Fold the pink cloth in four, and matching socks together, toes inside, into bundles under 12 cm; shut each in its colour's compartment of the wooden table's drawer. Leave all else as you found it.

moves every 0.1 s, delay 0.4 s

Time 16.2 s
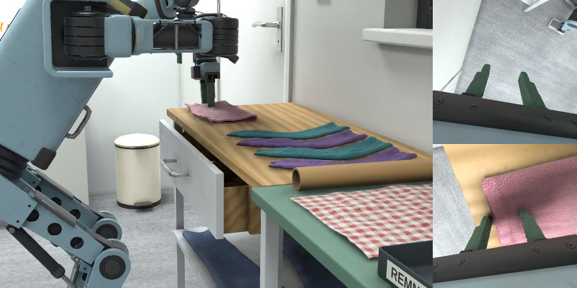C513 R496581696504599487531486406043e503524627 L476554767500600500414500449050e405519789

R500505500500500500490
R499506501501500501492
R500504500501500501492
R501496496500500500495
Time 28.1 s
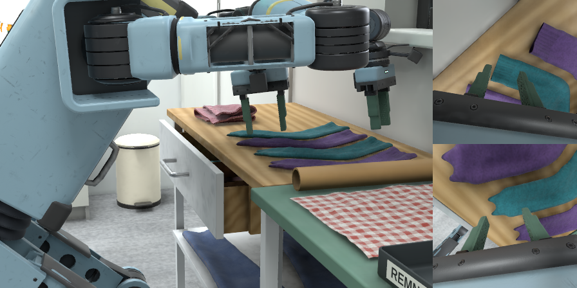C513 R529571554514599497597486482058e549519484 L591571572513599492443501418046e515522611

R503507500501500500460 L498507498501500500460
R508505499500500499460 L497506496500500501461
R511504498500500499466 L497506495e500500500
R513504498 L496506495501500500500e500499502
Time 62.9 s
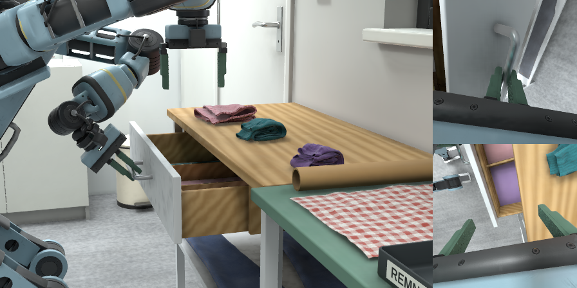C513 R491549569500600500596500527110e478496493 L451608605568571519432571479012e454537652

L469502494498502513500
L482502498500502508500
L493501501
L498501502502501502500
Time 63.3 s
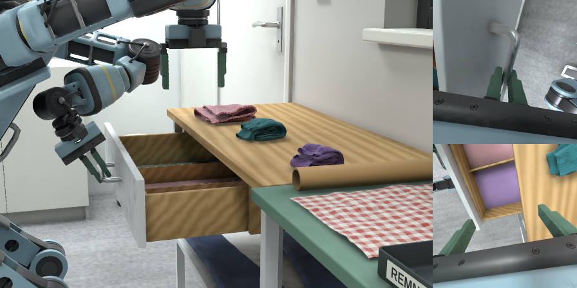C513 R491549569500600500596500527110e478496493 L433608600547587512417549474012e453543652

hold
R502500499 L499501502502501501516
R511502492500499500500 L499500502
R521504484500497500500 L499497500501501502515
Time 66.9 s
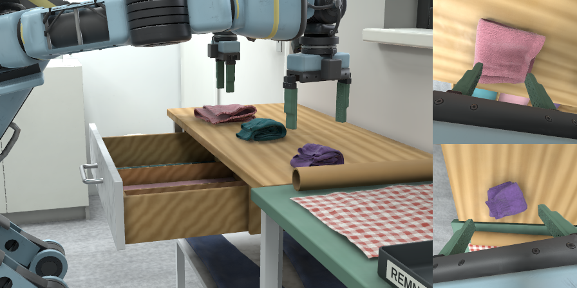C513 R549561524500600500585500552110e480509490 L508562656500600500531500405074e442519693

hold
L500500499
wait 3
R501509502 L502511500
R502519504 L503522500
R502524504 L503527501
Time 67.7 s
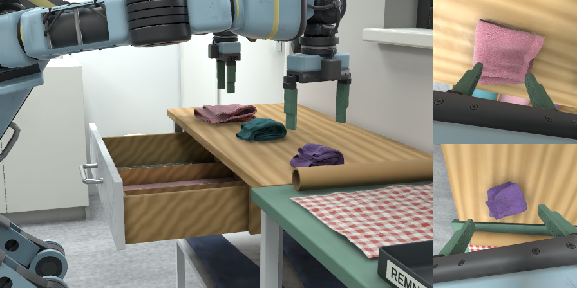C513 R549561524500600500585500552110e480510490 L508562656500600500530500405074e442519693

R502524503 L503525501
R501521502e502507502 L501518500
R501518501e502504502 L500512500
R500516500 L500509500
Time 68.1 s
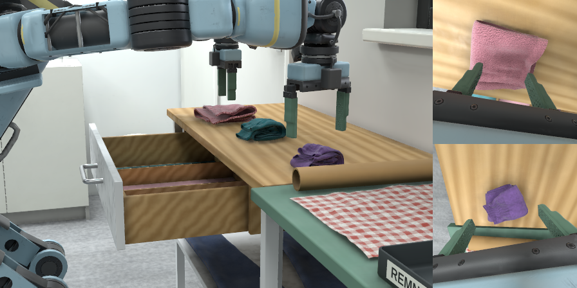C513 R550566525500600500585500552110e481511491 L509568656500600500530500405074e442522693

R500516500 L500509500
R500516500 L500508500e501500499
R500515500500500500460 L500509500500500500490
R500509500500500500460 L500506500499500500490
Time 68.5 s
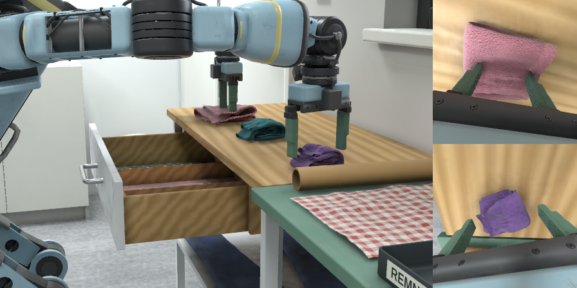C513 R550575525500600500585500552110e481515491 L509576656500600500530500405074e442526693

R501503500500500500460 L499504500499500500490
R501500500500500500460 L499504500500500500490
R500500500500500500490 L500504500500500501490
R500500500500500500490 L500503500500500501490
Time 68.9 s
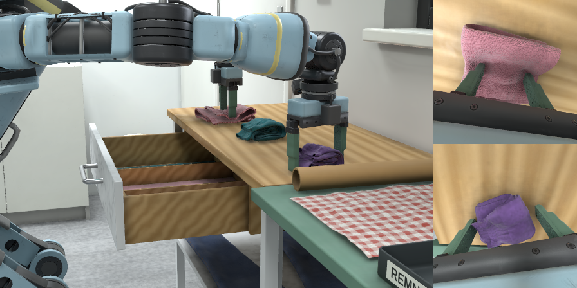C513 R550582525500600500585500552093e482518492 L509579656500600500530500405065e442527693

R500500500500500500490 L499503500500500500490
R500500500500500501490 L500504500500500500490
R500500500500500501490 L500504500500500500490
L500504500500500501490
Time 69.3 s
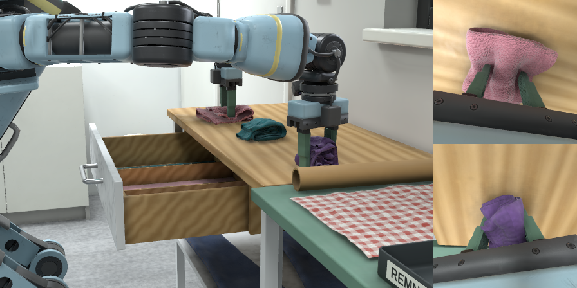C513 R550582525500600500585500552055e482518492 L509579656500600500530500405046e442527693

R501499500 L499502500499500501490
R499489499500500500497 L497493499499500500490
R496477499 L496483499500500500490
R494468498 L495474499500500500490
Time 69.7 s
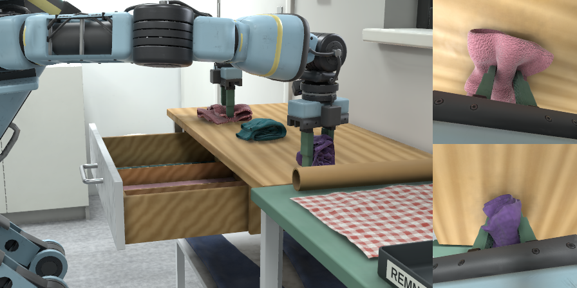C513 R550582525500600500585500552029e482518492 L509579656501600501530500405029e442527693

R493466498 L494469499500500500490
R494468499 L494471499500500500491
R495474499e496487496 L495477498500500500491e499495501
R497486499500500500500 L498487499500500500491e500490500
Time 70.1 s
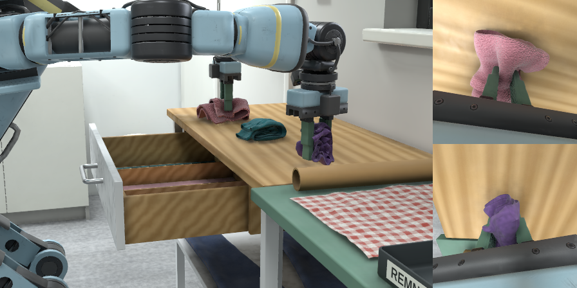C513 R549575525500600500585500553027e481516491 L508573655500600500530500405018e442526693

L500496500500500501491
hold
hold
hold
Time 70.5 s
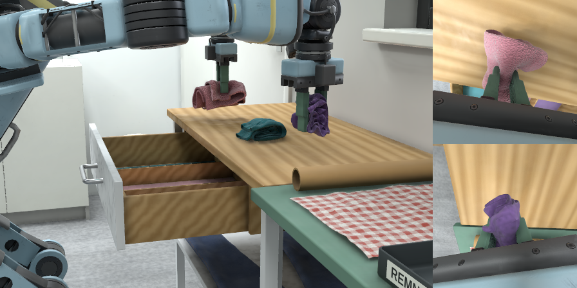C513 R546562524500600500585500553027e479510488 L506562655501600500530500405017e441522694

hold
hold
hold
hold
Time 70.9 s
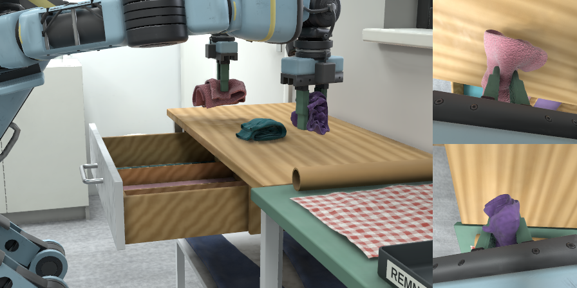C513 R546562524500600500585500552027e479510488 L506562655500600500530500405017e441519694

R490500507500509500500 L492500490
R478501515500518500500 L483501479
R467500521500526500500 L475501469500501500500
R461501525500532500500 L470501463
R458502527500534500500e493496490 L467502460500501500500
R457502527500535500500e494493493 L466503459e504500494
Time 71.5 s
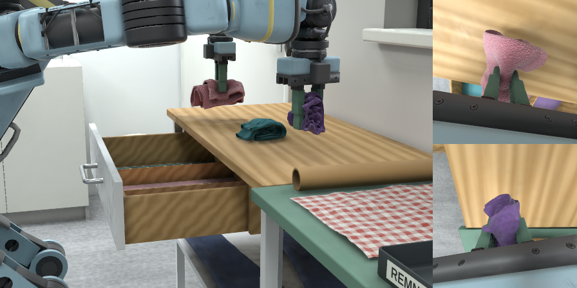C513 R543562527500600500590500544027e478510487 L503562652500600500530500405017e441519694

R457501527501536501500e496493496 L467502460
R457502527501536501500 L468502460499501501500
R458502528500535500500 L468508460
R458502528500535501500 L469515463
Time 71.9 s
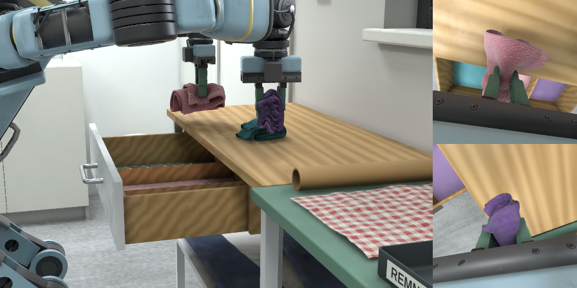C513 R526563538501600500600499498027e475509481 L490563635501600501529501404017e442521694

R458502528500536501500 L475527471500501500500
R458503527500536500500e505491511 L481539479
R459508526501534500500e506491515 L488546489
R462515524501531501500 L493550496
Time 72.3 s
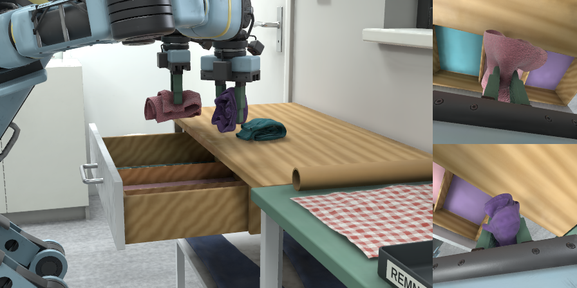C513 R507564550501600500585499447027e474506481 L476566618500600500528500404017e445522688

R469529518500524501500 L495551498e495527502
R478541512500516501500 L496550498e495525500
R487548505501509500500 L497545499e495522499
R493551501501503500500 L498539499e495520499
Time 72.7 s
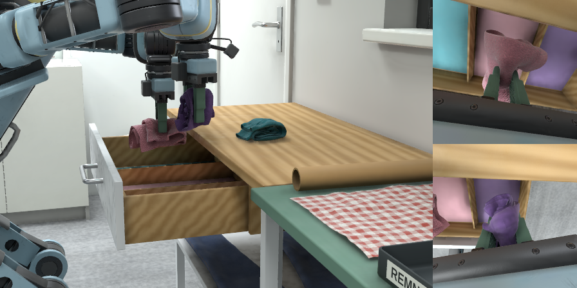C513 R489566562501600500547499412027e477503486 L468583610500600501528501404017e447531683

R495553499 L499530499e496516499
R496552499 L499523500e497512499
R497546499 L500519500e497509499
R498540499 L500516500
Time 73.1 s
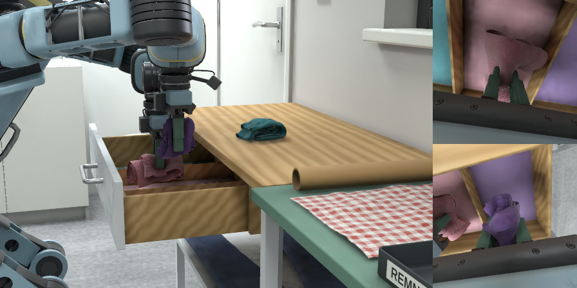C513 R481585567500600500527500404027e481509492 L467605609500600501528501404017e445542682

R499531499 L500510500
R499524500
R500519500
R500516500500500500523 L500501501500500500522
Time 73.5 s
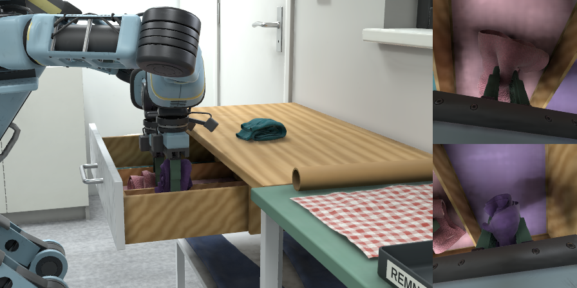C513 R479607566500600500527500404027e483521495 L466615609500600500527500404017e444548681

R501509500e501502503
R500502500500500500540 L501500501500500500534
R500498500500500500540 L500500500
R500498500500500500540 L500501500500500499532
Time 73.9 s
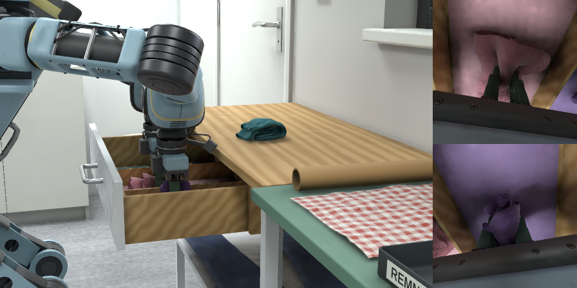C513 R479617566500600500528500404027e484528497 L466616609500600501527501404020e443549681

R501499500500500500540 L500501500
R500500500500500500534 L500500501
hold
hold
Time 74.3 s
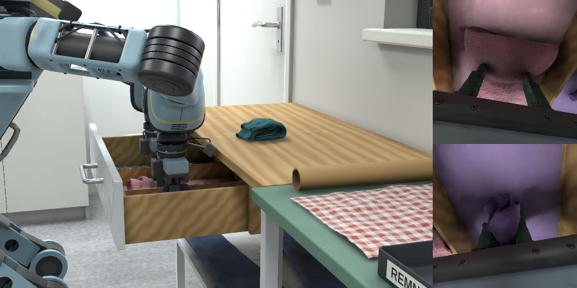C513 R479618566500600500528500404029e484528498 L466616609500600501527501404069e443549681

hold
L500500500
hold
hold
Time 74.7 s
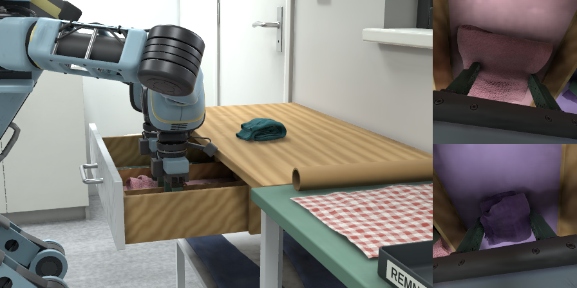C513 R479618566500600500528500404070e484528498 L466616609500600501527500404084e443549681

R500498500 L500498500
R500487500 L500488500
R500475500 L500477500
R500466500 L500467500
R500460500e498476493 L500461500e505478504
R500453500e496472493 L500454500e506474503
R500448500e495471492 L500450500500500501500e505474503
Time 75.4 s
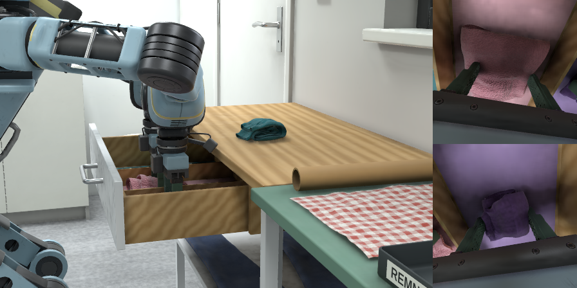C513 R479614566500600500528500404070e484527497 L466612609501600501527500404084e443548682

R500447499e493472492 L500448500e505472501
R501446500500499500503e493473493 L500447502e504470501
R503447503500495500500e493473497 L499449509500501500500
R507451506499488500505 L497454519500502500500
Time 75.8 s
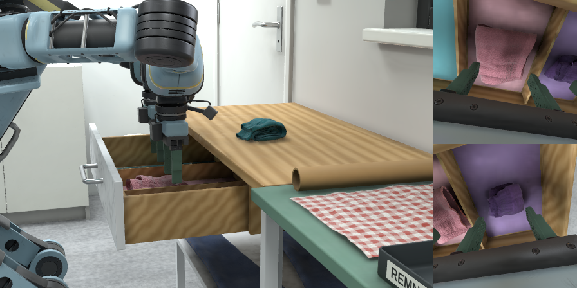C513 R479595566500600500528500404070e483517494 L466594609501600500527500404084e446539683

R513464510499479500500 L495465533500503500500
R518477514500471501506 L494477544500505500500
R521488516500467501500 L494487550500506501500
R522493517500465500506e507500518 L493492552500506501500e466496541
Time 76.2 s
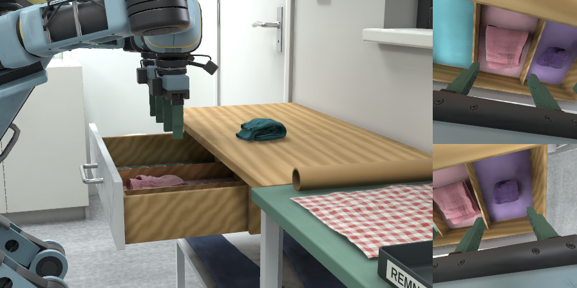C513 R480571567500600501533500406078e479504491 L466571612500600500526500404084e447527685

R522495517500464499500e507500519 L492495552501506500500
R522496517500464499505e507502519 L492495552501506500500
R522496517500464500500e507504519 L493495552500506500500
R522495517500463500506e506503518 L493494553500505500500
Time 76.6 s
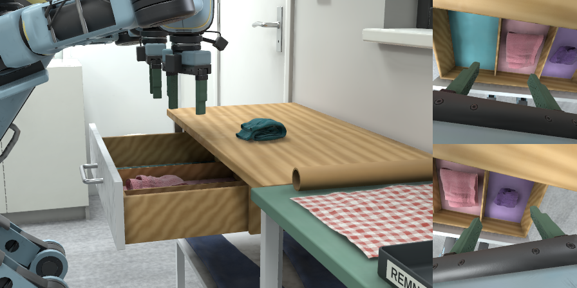C513 R488562573499600500571501429090e481501496 L463561632500600499519500402084e437522700

R522495517500464500500e506504520 L492494553501505500500
R523495517500464499506e505503519 L492493553501506500500
R525496518500464499500e505504522 L493494552500506500500
R529497519500465500503e505504526 L493495552500506500500
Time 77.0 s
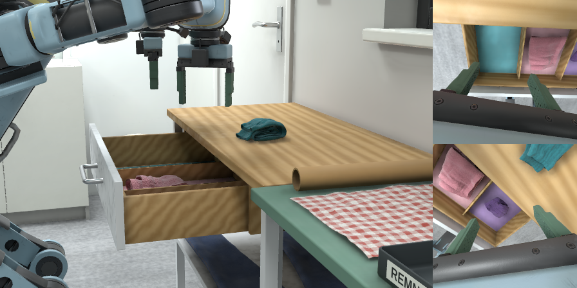C513 R498560580499600500597501478101e484502504 L460559655500600499510499400084e420521716

R537502519500473500500e505507530 L492495552501506500500
R545506518501482499500e504508532 L493494551501506500500
R540509513500491499500e503508530 L494496541500505501500
R530507509 L496496529500503500500
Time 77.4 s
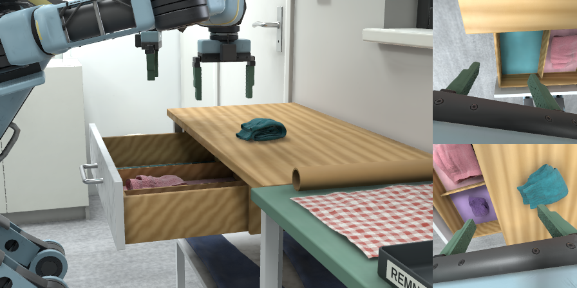C513 R509558588500600500595500532110e486504513 L456556678500600499501499400084e401521726

R516504504 L498498515
L499500505
L500500500501500500500
hold
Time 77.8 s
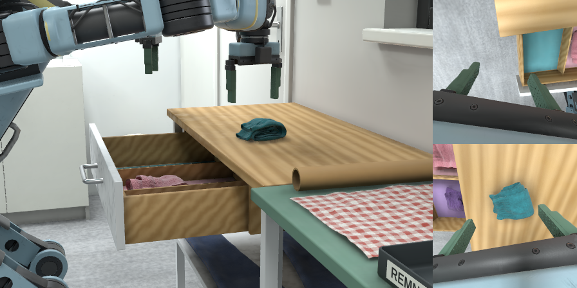C513 R526560595500600500585501553110e488507527 L453554698500600499493499400084e387521730

R500502500
R500511501
R500521501
R500526501
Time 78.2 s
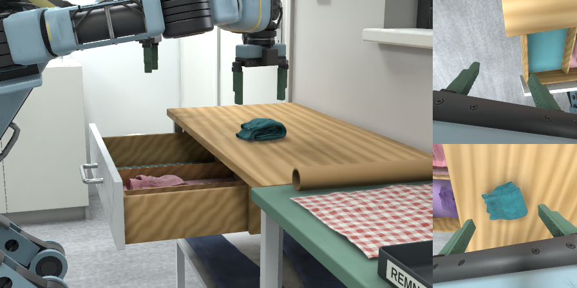C513 R528561595500600500585500553110e488508530 L452554701500600500492500400084e385520730

R500527501
R500525501e501509501
R499524500
R500521500
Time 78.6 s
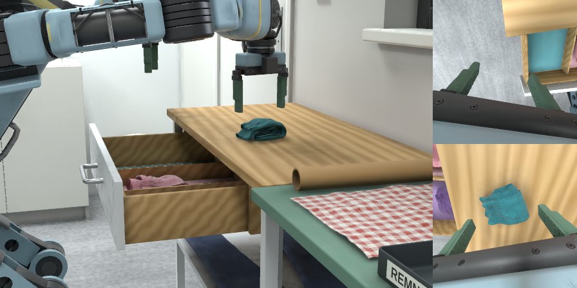C513 R528567596500600500585500553110e488510530 L452554701500600500492500400084e385520730

R500519500501500500460
R500511499500500500460
R501503499500500500460
R500500500500500500460
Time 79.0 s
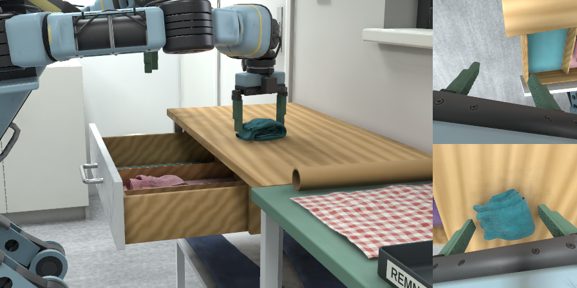C513 R528578596500600500585500553110e489515530 L452554701500600500492500400084e385521730

R499500501500500500490
R500500500500500500490
R501500500500500500490
R500500500500500500490
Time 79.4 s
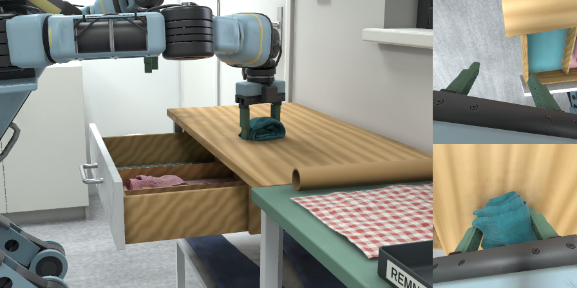C513 R528582596500600500585500553066e489518530 L452554701500600500492500400084e385521730

R499500500500500500490
R500500500500500500490
R500498499500500500490
R498488499500500500495
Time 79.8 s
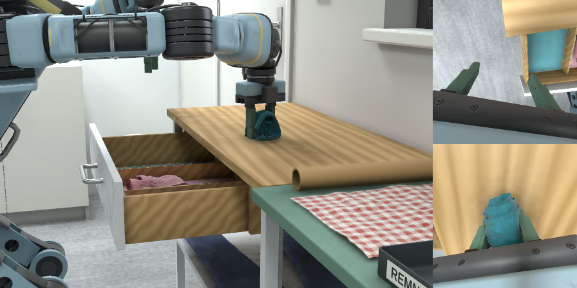C513 R528582596500600500585500553040e489518530 L452554701500600500492500400084e385521730

R496477499
R494469499
R494466498e498479495
R494468498
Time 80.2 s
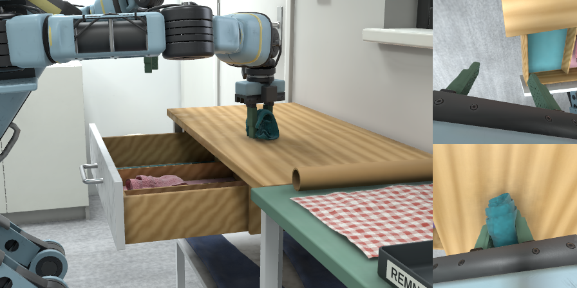C513 R528581595500600500585500553027e489518530 L453554701500600500492500400084e385521730

R495474499
R497486500
hold
R500500500
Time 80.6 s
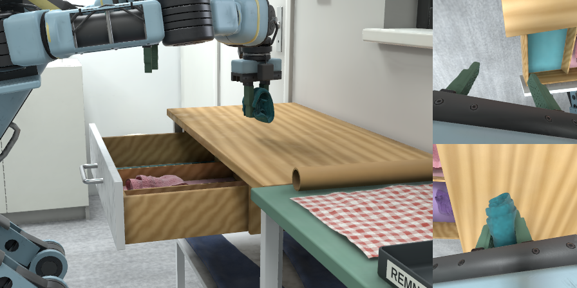C513 R526567595501600500585499553027e489512528 L452553701500600500492500400084e385521730

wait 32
R489500508500508501500
R478501518501518502500
R467501526501526503500
R460502531501531504500e499496515
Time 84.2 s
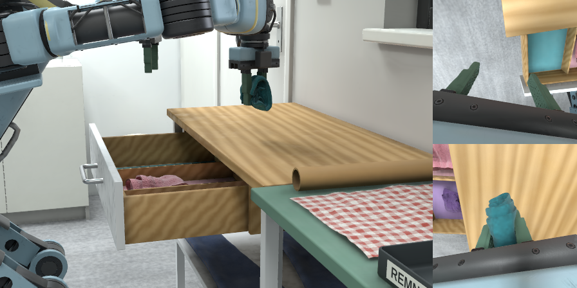C513 R524562595500600500585500553027e488508527 L452554701500600500492500400084e385520730

R458502534501533503500e497495519
R458501535501534503500e497496520
R457502534502535504500e496496521 Le500500500
R457501535502535504500e495494521
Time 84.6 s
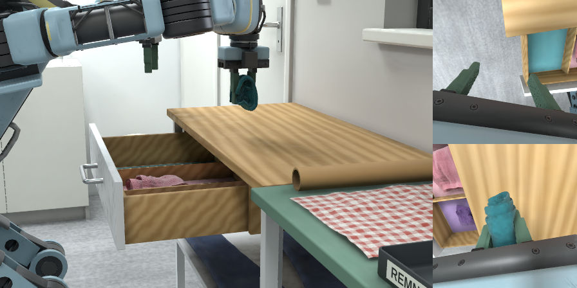C513 R516562602498600501595502531027e488508530 L452554701500600500492500400084e385520730

R457502534501535504500e494495524
R457501535502535504500e493495525
R458502534502534504500e491493527 L500500500
R459502534501534504500
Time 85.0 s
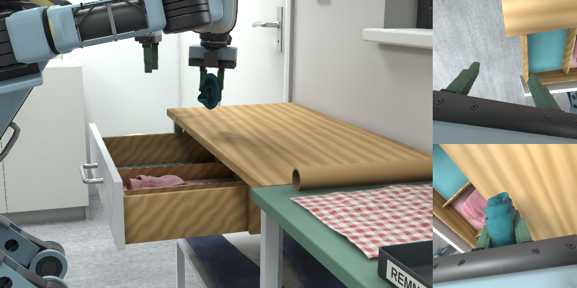C513 R497563617494600505598507480027e487506539 L453554701500600500492500400084e385520730

R459506534501534503500
R460512533502532503500
R467524527502526503500
R475538519501519502500e491513523
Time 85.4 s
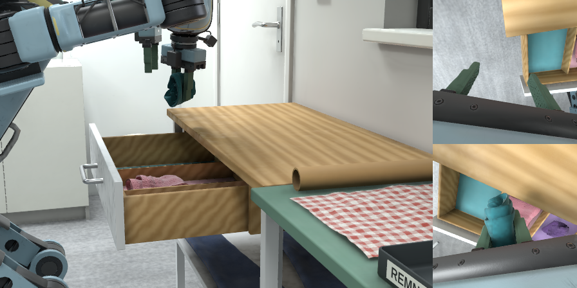C513 R478564633493599511574512434027e483503551 L453553701500600500492500400084e385520730

R484548511501510501500e495519518
R491551505e498526512
R494553503e498530511
R495552503e498535508
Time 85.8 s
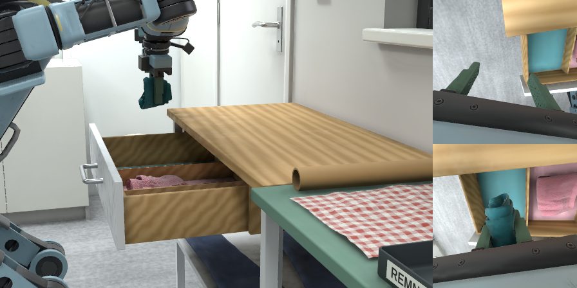C513 R461570647495599516536516408027e478503564 L452553701500600500492500400084e385520730

R495548502e498539506
R496541503
R498532503500501500500
R499523503
